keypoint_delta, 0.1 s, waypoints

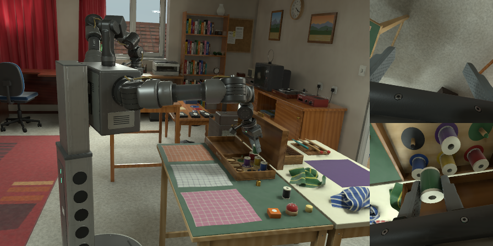R 370 511 1438, 37 92 12, -31 0 95, 31. L -290 324 1962, 0 100 0, -51 0 86, 110. Base. Camera 642, 1 27 96, 100 -5 0

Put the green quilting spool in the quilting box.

R472508568497501506501501495 L501501500 B500500500
